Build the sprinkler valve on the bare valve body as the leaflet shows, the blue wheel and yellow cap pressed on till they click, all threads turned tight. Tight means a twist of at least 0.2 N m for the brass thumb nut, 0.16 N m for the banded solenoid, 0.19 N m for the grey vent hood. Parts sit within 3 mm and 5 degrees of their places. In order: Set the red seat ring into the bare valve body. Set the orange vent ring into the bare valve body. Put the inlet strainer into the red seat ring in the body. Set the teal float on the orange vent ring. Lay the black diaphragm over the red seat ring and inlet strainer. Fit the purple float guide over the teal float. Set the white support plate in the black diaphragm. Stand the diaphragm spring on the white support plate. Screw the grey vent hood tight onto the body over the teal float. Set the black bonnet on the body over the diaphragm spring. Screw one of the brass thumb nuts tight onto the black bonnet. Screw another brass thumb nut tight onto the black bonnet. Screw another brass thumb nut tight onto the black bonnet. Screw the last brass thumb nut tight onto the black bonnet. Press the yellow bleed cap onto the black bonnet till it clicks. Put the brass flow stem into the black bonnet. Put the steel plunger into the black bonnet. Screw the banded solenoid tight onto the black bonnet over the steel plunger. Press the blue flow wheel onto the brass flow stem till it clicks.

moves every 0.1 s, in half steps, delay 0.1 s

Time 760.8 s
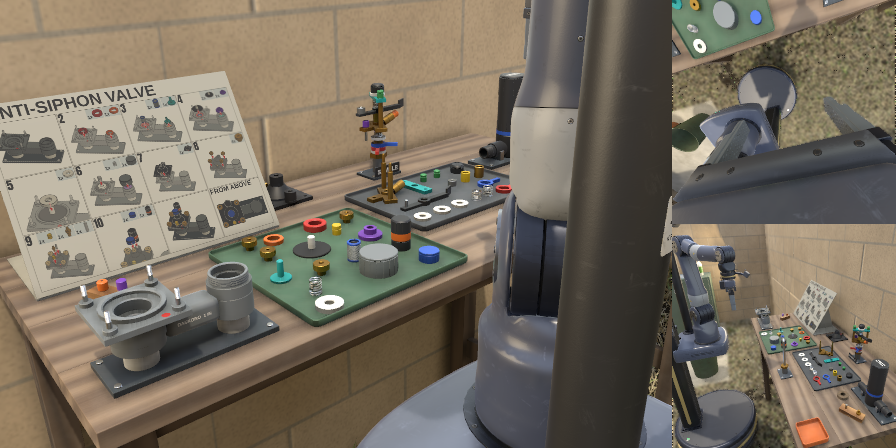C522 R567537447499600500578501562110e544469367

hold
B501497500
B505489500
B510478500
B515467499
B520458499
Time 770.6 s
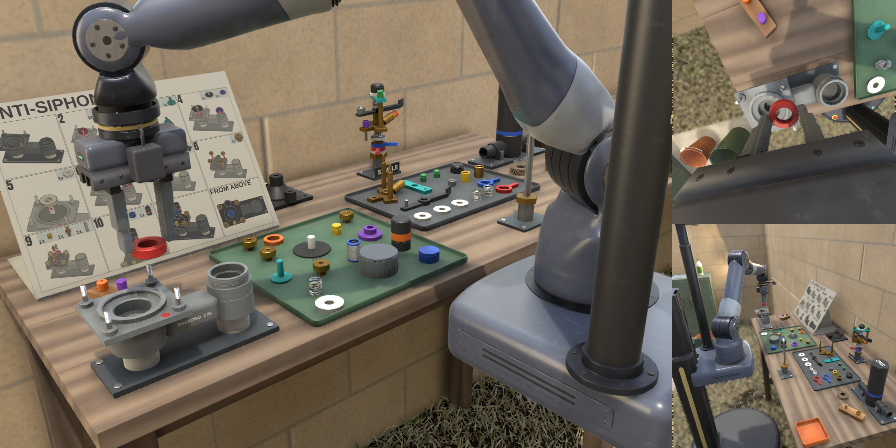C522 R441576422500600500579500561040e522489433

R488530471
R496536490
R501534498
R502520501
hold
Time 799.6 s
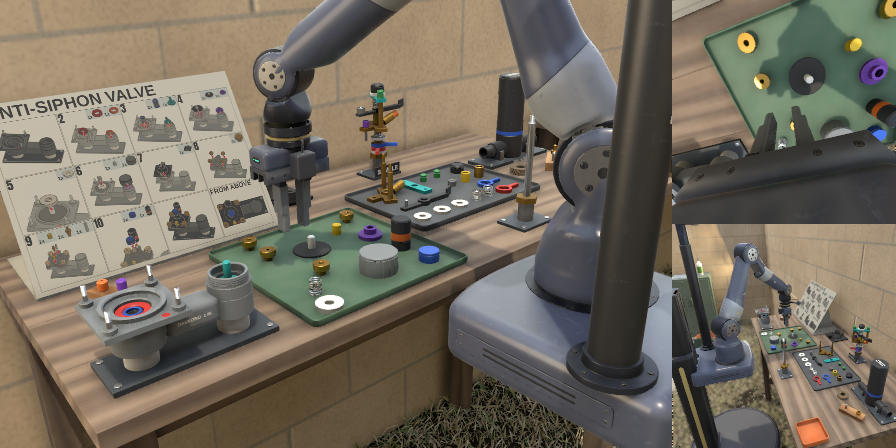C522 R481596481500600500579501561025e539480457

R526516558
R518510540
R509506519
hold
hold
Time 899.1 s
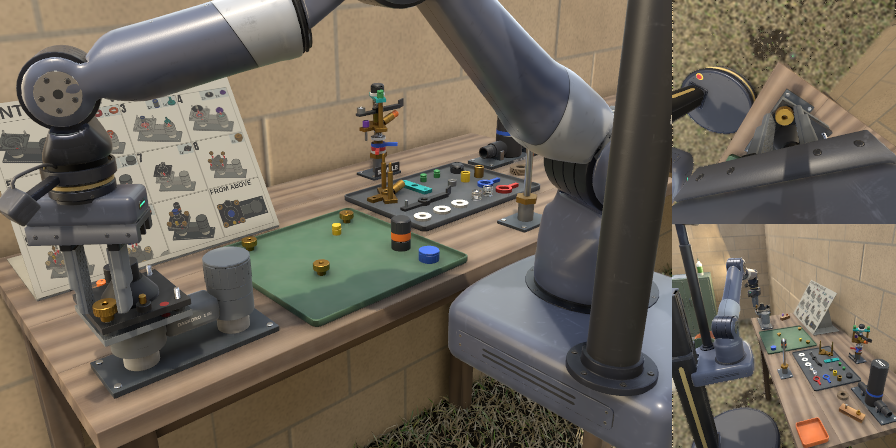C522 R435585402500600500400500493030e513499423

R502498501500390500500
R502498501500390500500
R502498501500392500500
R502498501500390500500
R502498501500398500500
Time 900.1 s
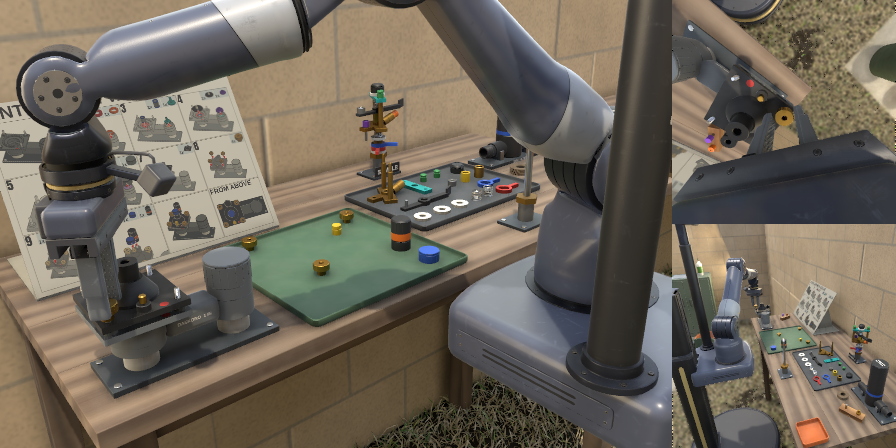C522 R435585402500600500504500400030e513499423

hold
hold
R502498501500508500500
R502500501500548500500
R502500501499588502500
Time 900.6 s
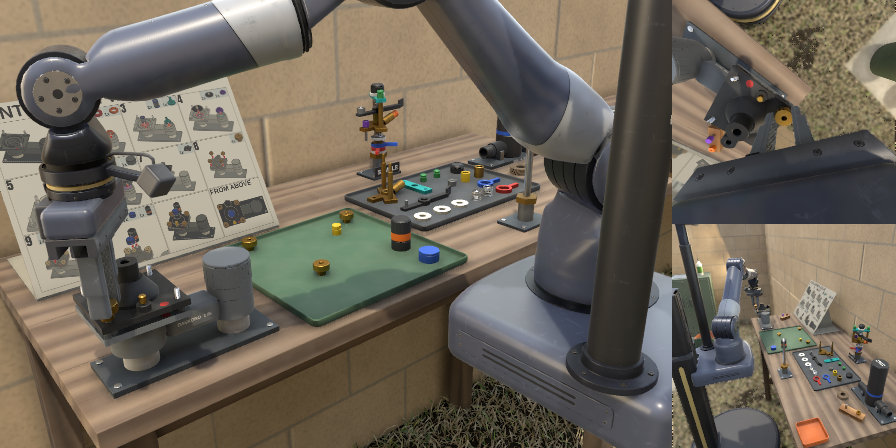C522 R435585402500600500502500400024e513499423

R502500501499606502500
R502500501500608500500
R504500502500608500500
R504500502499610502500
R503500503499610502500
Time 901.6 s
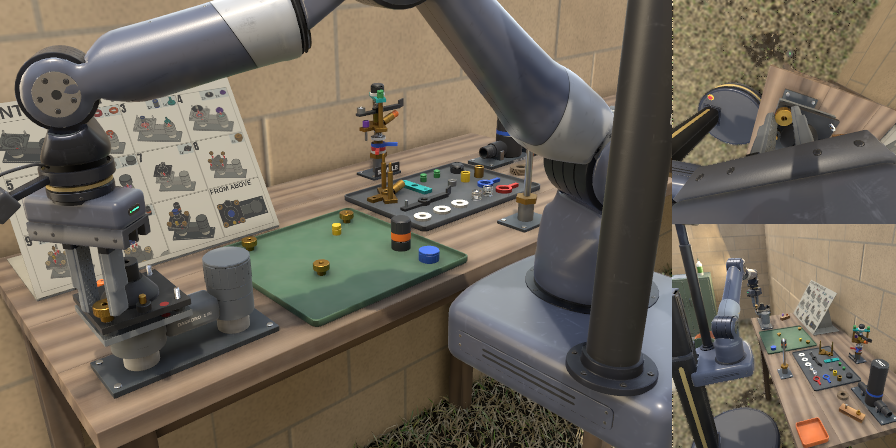C522 R435585402500600500404500529024e513500423

R504498502500610500500
R504498502500610500500
R506498502500612500500
R506500502499612502500
R506498502499610502500
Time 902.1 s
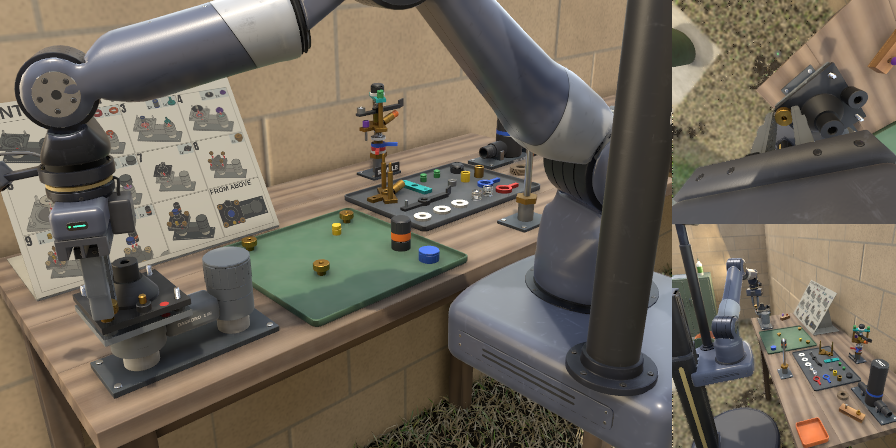C522 R435585402500600500488500599024e513500423

R504498502500608500500
R504498502498610499500
R504498500498610499500
R504498500498610499500
R504498500499608502500
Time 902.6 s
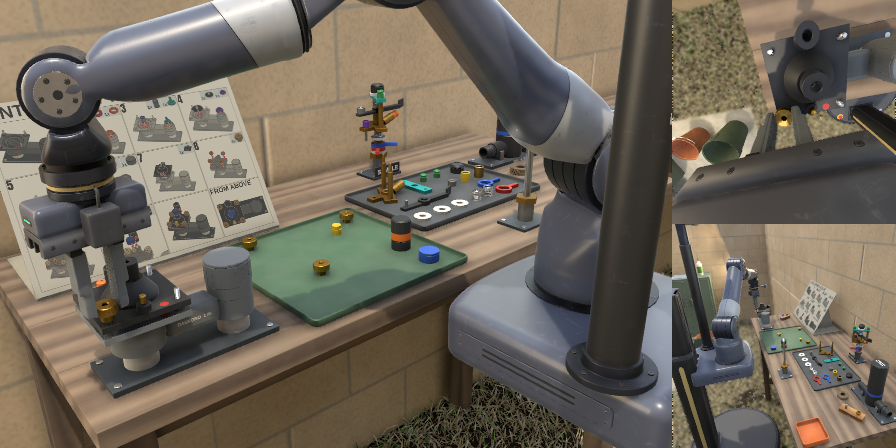C522 R435585402500600500580500560024e513499423

R504498500499612502500
R504498500499612502500
R504498500499610502500
R504498502499608502500
R502498501499610502500
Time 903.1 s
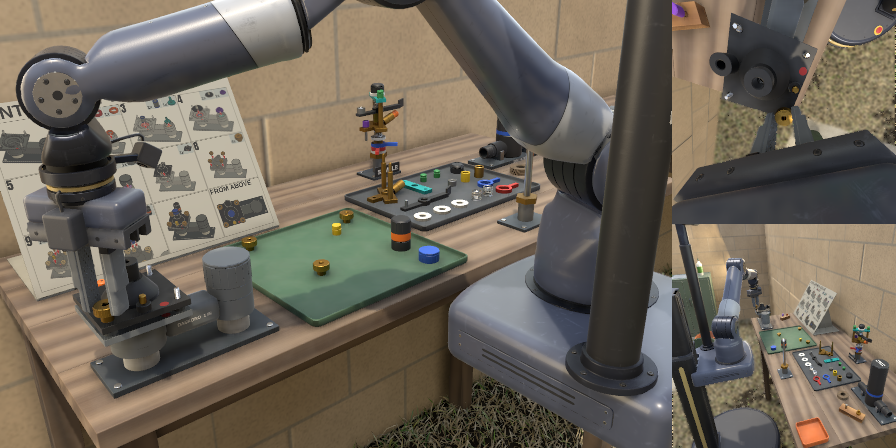C522 R435585402500600500596500471024e513499423

R502498501499602502500
R502498501499564502500
hold
hold
R502498501500500500500
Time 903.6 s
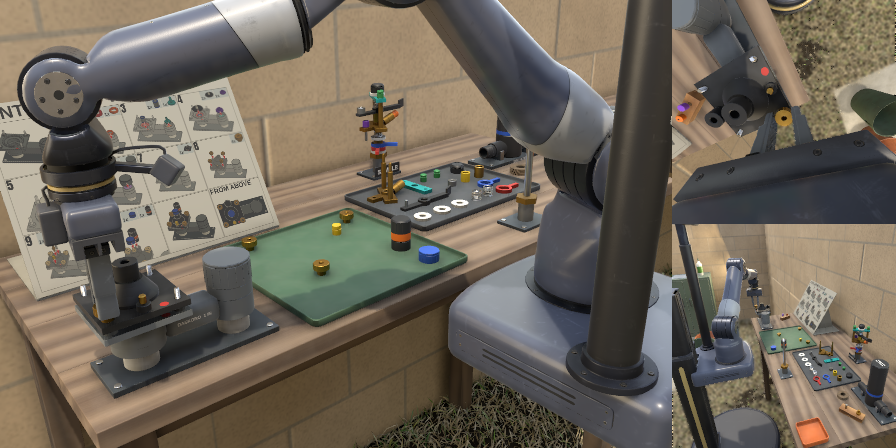C522 R435585402500600500546500411024e513499423

hold
R502498501500500500510
R502498501500500500507
hold
hold
R502500501500492500500
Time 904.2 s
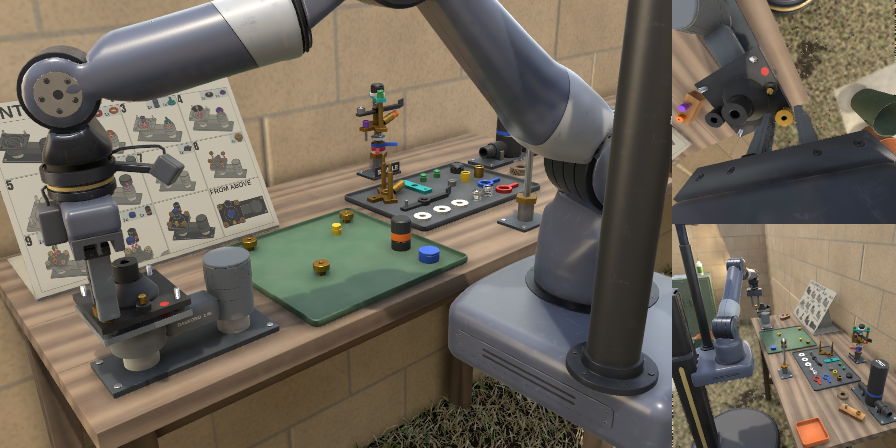C522 R435585402500600500545500411031e513499423

R502500501500454500500
R502498501500412500500
R502498501500394500500
R502498501500392500500
R502498501500390500500
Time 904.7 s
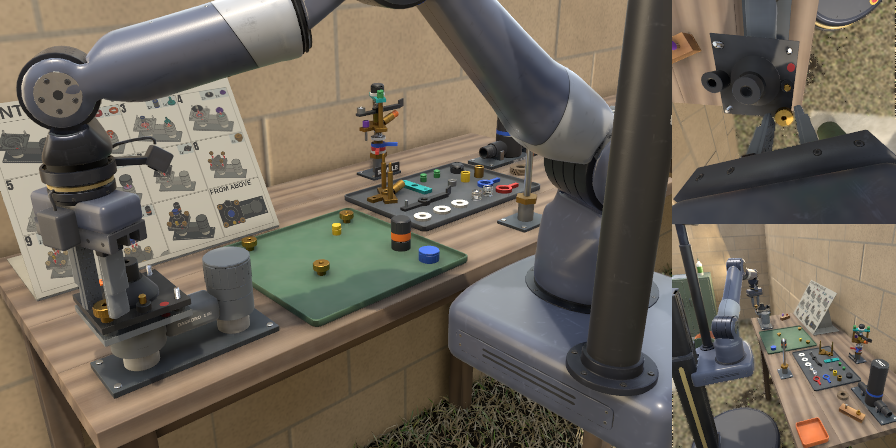C522 R435585402500600500590500457031e513500423

R504498502500390500500
R504498502500390500500
R502498501500390500500
R500500500500392500500
R502500501500392500500
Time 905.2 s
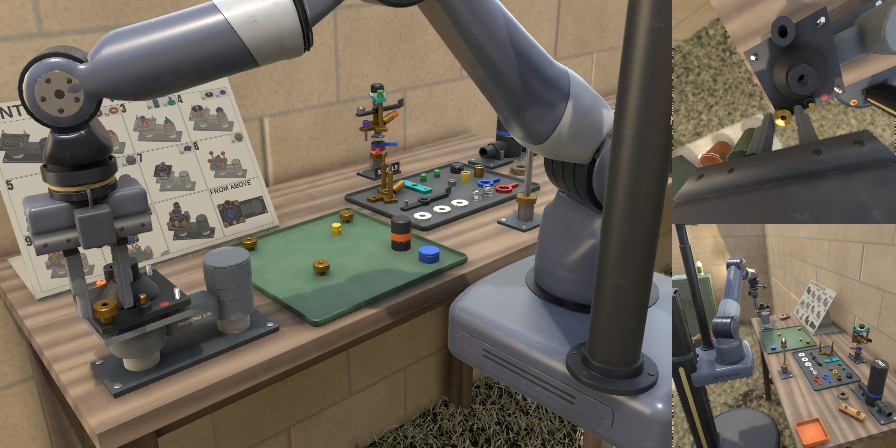C522 R435585402500600500582500557031e513499423

R502498501503392499500
R502498501502390501500
R502500501500390500500
R504498502501390498500
R502498501501390498500
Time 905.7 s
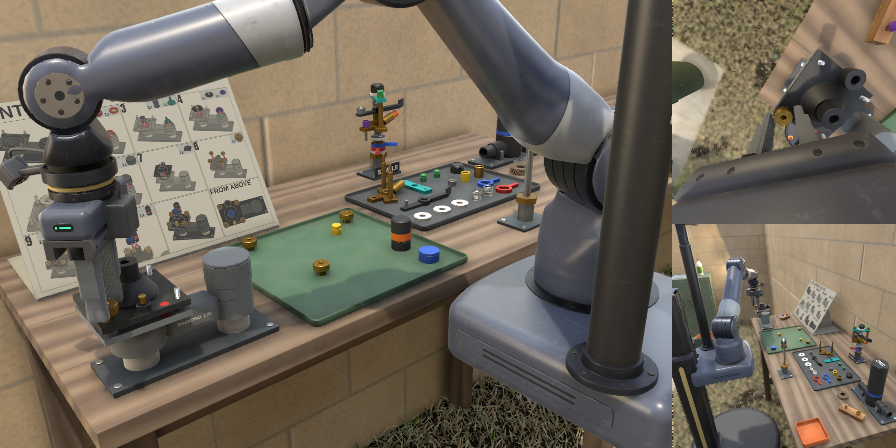C522 R435585402500600500492500600031e513499423

R502498501500390500500
R502498501500390500500
R502498501500392500500
R502500501500390500500
R502498501500390500500
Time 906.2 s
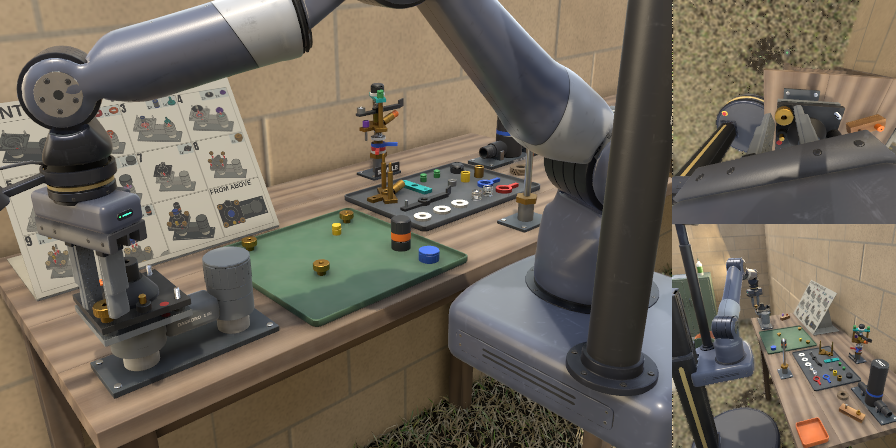C522 R435585402500600500410500544031e513499423

R502498501500390500500
R502498501502390501500
R502500501502392501500
R502498501501390498500
R502498501501388498500
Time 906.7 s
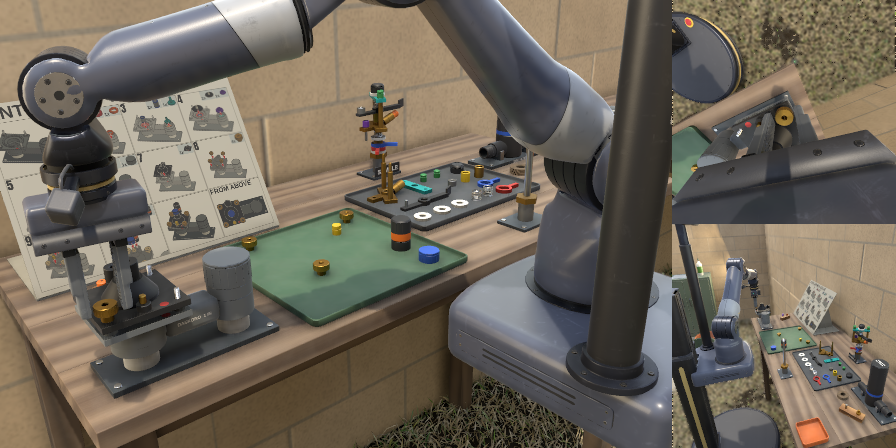C522 R435585402500600500417500444031e513499423

R502498501500390500500
R502498501500390500500
R502498501500398500500
R502500501500436500500
R502498501500478500500
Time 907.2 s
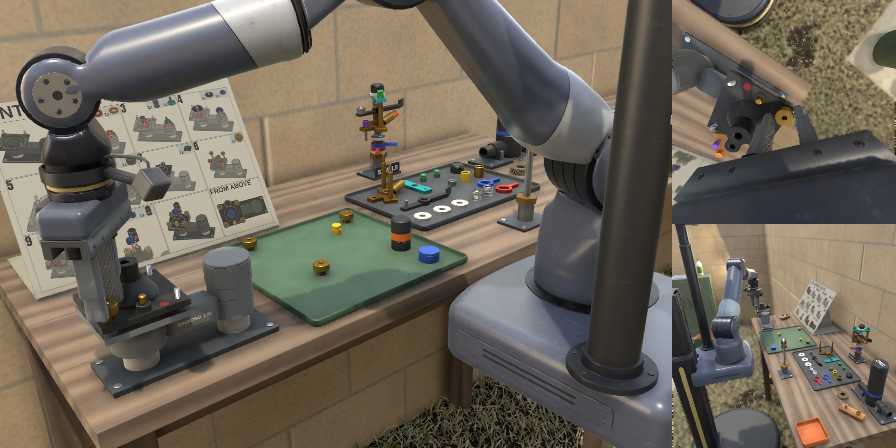C522 R435585402500600500500500400031e513500423

hold
R502498501500500500484
hold
hold
hold
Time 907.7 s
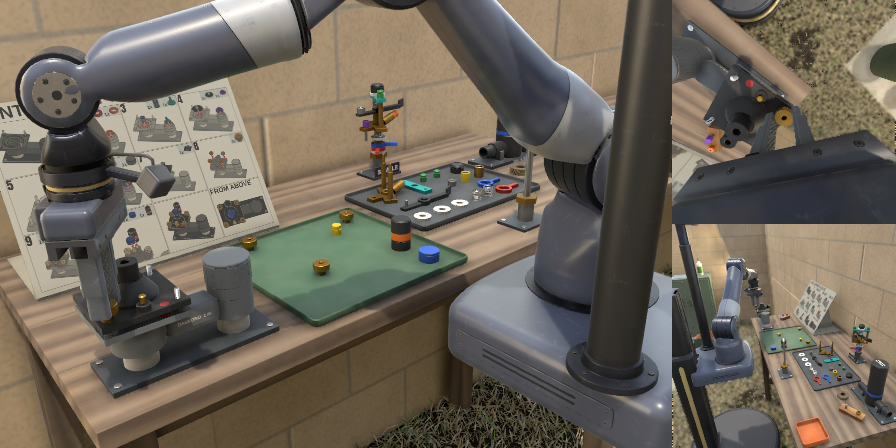C522 R435585402500600500504500400025e513500423

R502498501499508502500
R504498502499546502500
R504498502500588500500
R504498502500606500500
R504500502500610500500
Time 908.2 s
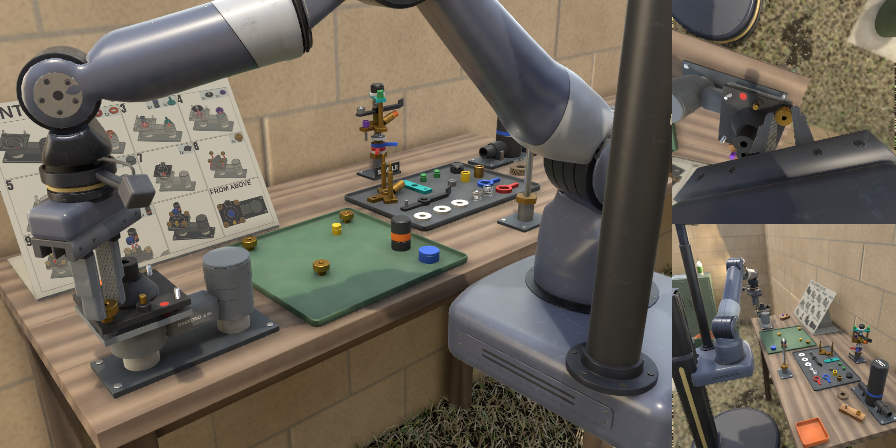C522 R435585402500600500460500408024e513499423

R504500502499610502500
R504500502499610502500
R504498502499610502500
R504498502498610499500
R504498502499608502500
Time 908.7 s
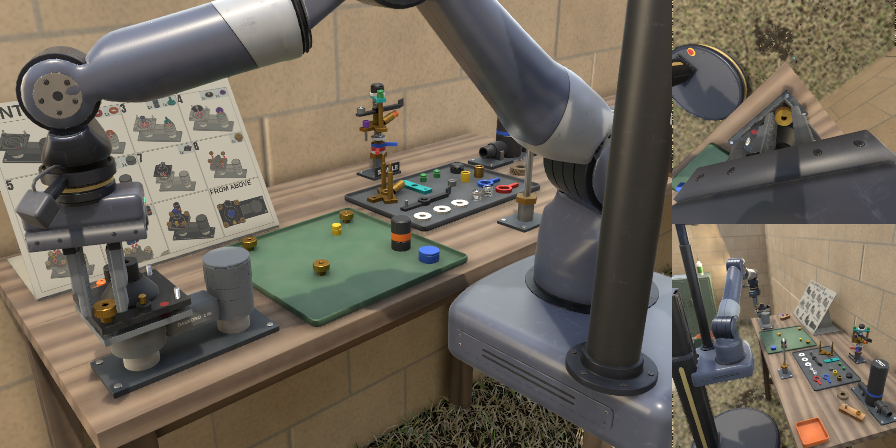C522 R435585402500600500401500489024e513499423

R504498502499610502500
R504498502500612500500
R504498502500608500500
R504498502500610500500
R504498502500608500500
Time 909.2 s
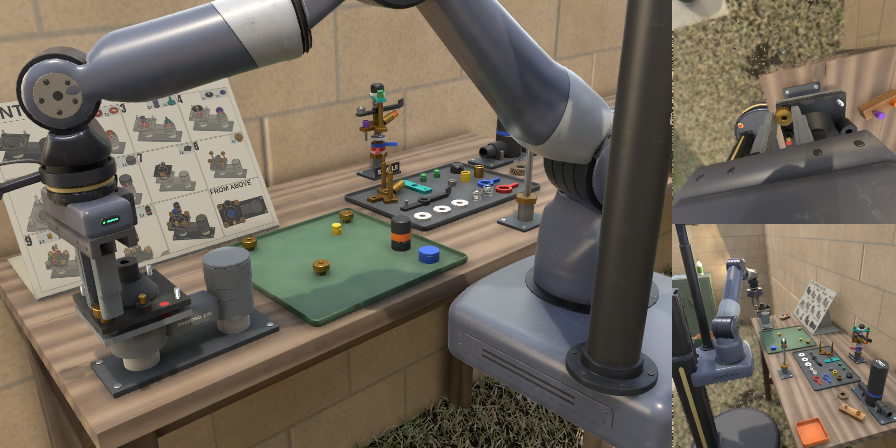C522 R435585402500600500440500580024e513499423

R504498502500610500500
R504498502499610502500
R504498502499612502500
R504498502500612500500
R504498502498608499500
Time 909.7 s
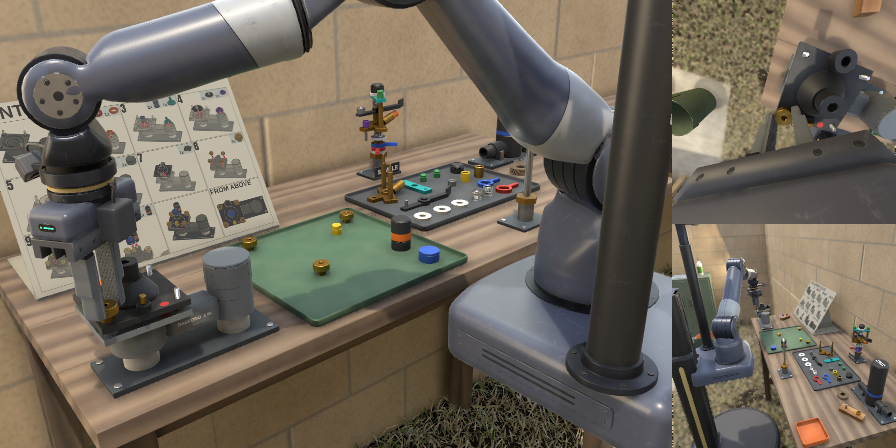C522 R435586402500600500539500592024e513499423

R504498502497610501500
R504498502499610502500
R504498502499610502500
R504498502499610502500
R504498502499612502500
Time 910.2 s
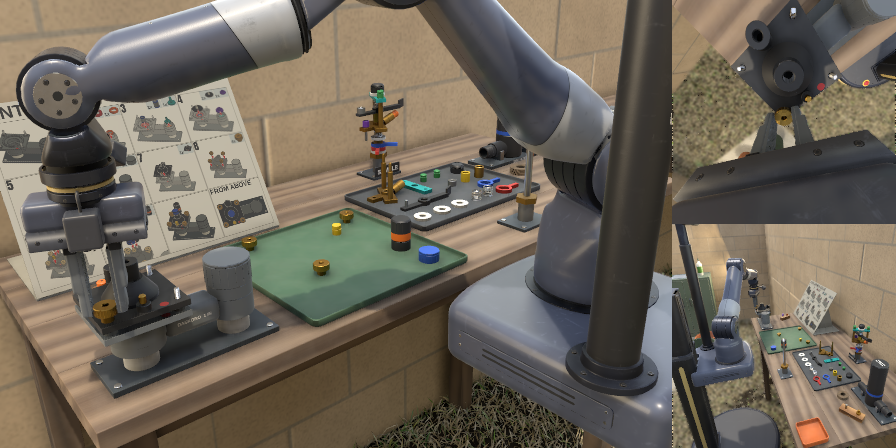C522 R435586402500600500599500513024e513500423

R504498502499610502500
R504498502499608502500
R504498502500610500500
R504498502500604500500
R504498502500564500500
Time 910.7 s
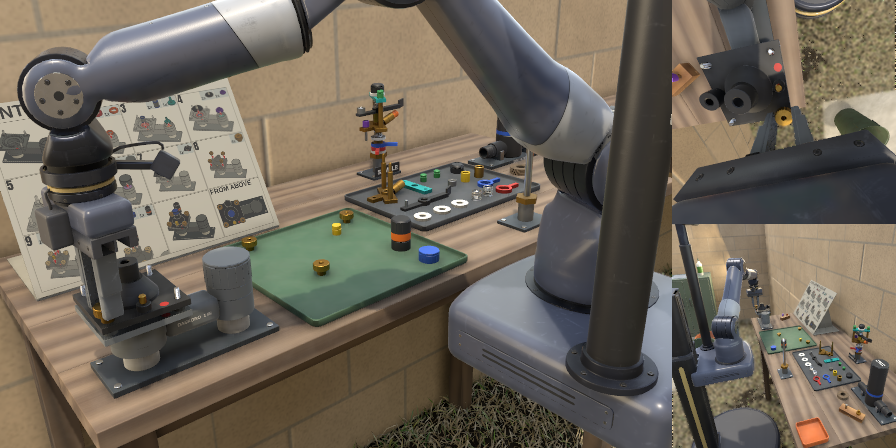C522 R435586402500600500561500421024e513499423

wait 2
R504498502500500500500
hold
R504498502500500500510
R504498502500498500507
R502498501
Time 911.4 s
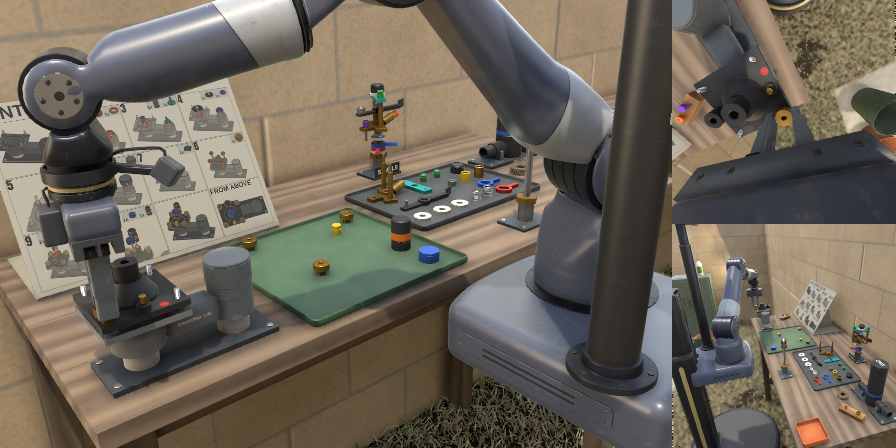C522 R435586402500600500545500411025e513499423

R500500500500500500500
R502500501500492500500
R502498501500454500500
R502498501500412500500
R502498501501394498500
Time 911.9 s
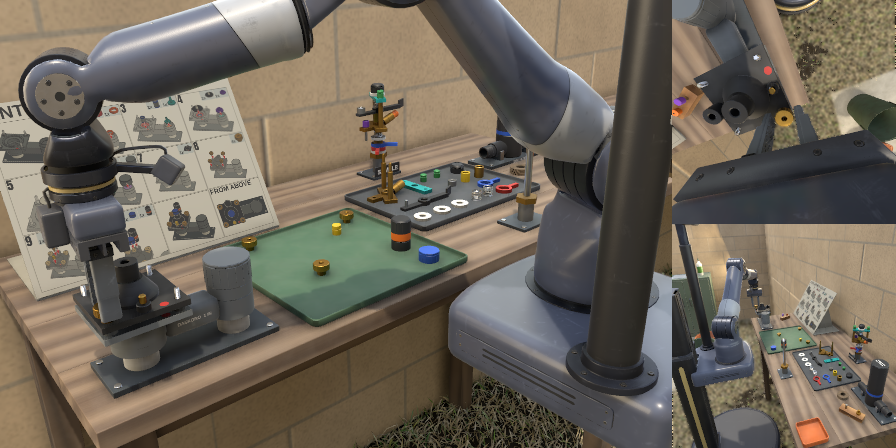C522 R435586402500600500552500414031e513499423

R502498501501390498500
R502498501500390500500
R502498501500390500500
R502498501500390500500
R503500499500392500500
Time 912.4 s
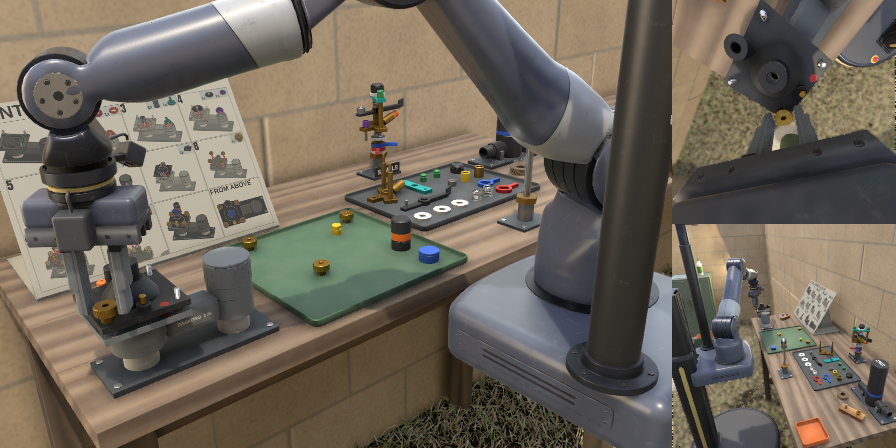C522 R435585402500600500600500508031e513500423

R502500501500392500500
R502498501500390500500
R502498501500390500500
R502498501501390498500
R502498501501390498500
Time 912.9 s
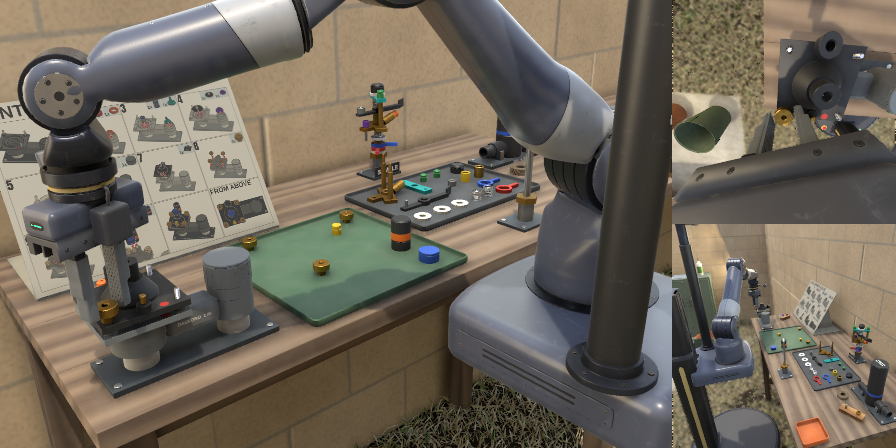C522 R435586402500600500543500590031e513499423

R502498501500392500500
R502498501500390500500
R502498501500390500500
R502500501500390500500
R504498502500390500500
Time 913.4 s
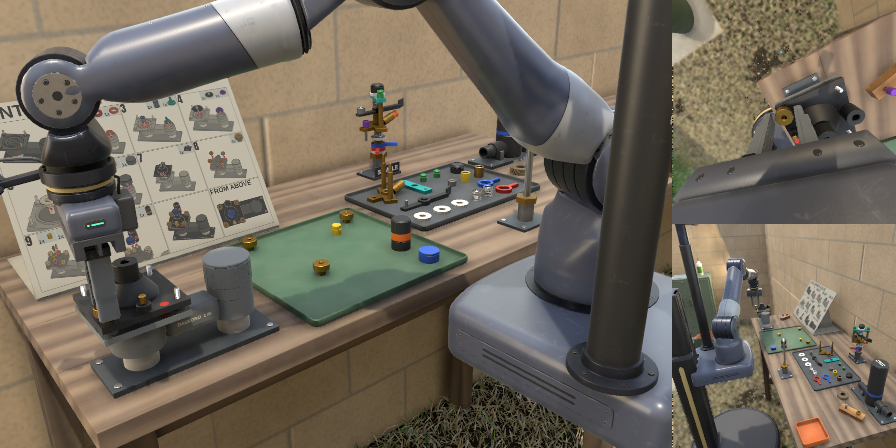C522 R435586402500600500443500582031e513500423

R502498501502390501500
R502498501502392501500
R502500501501392498500
R502498501501392498500
R502498501500390500500
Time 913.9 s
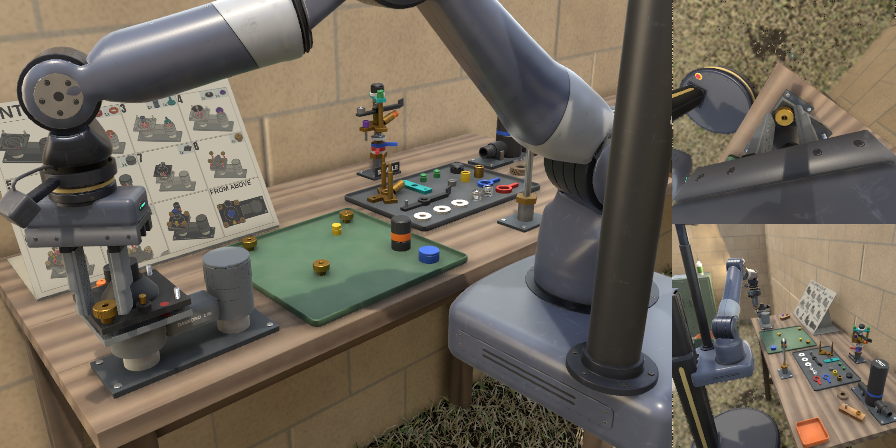C522 R435586402500600500400500493031e513500423

R502498501500390500500
R502498501500390500500
R502500501500390500500
R502498501500390500500
R502498501500398500500
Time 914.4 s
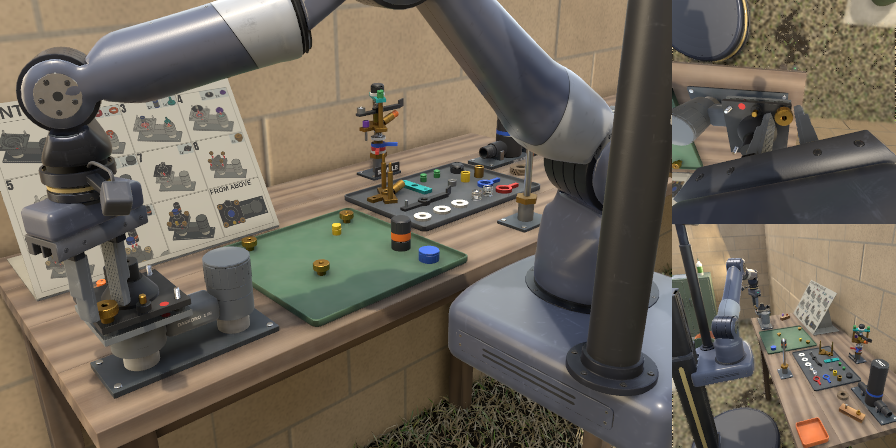C522 R435586402500600500457500410031e513500423

R502498501500438500500
R502498501500480500500
R502498501500496500500
R504500502500500500484
hold
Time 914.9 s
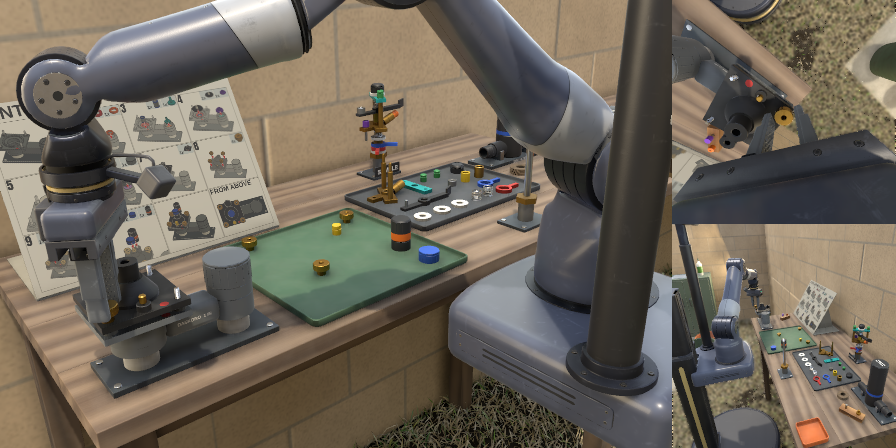C522 R435586402500600500504500400031e513500423

R502498501
hold
R502498501500508500500
R502498501500546500500
R502498501500588500500
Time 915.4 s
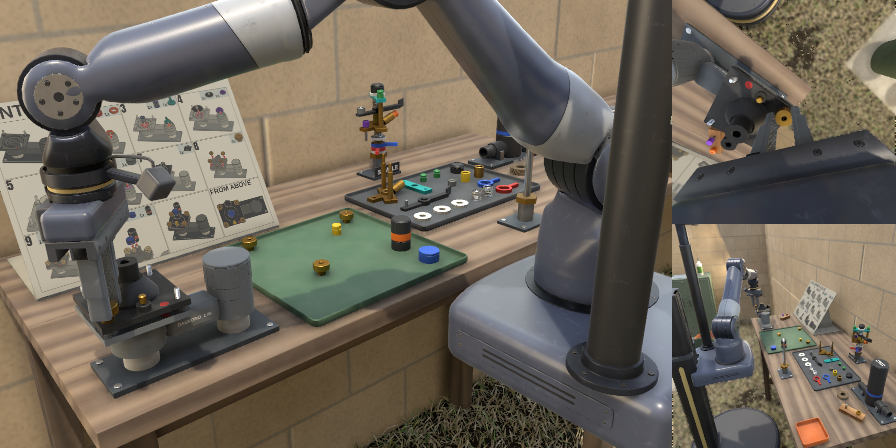C522 R435586402500600500497500400023e513500423

R502498501499606502500
R502498501499610502500
R502498501499610502500
R502498501499610502500
R502498501499610502500
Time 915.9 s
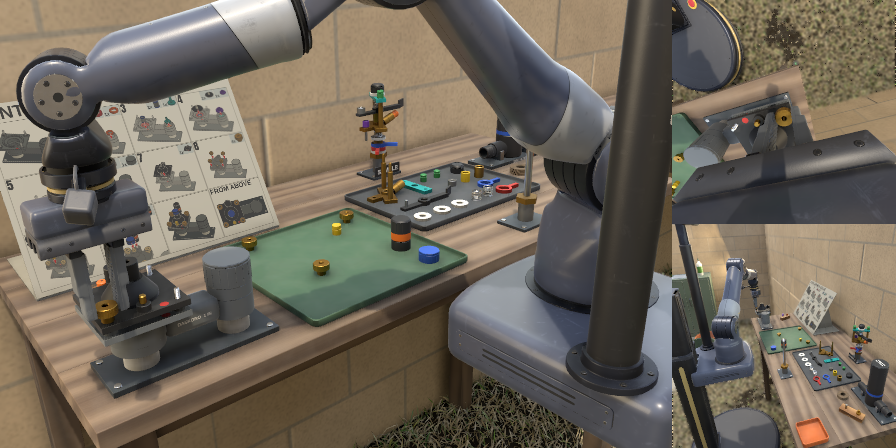C522 R435586402500600500414500449023e513500423

R502498501499610502500
R504498502499608502500
R504498502499610502500
R504498502499612502500
R504498502500610500500
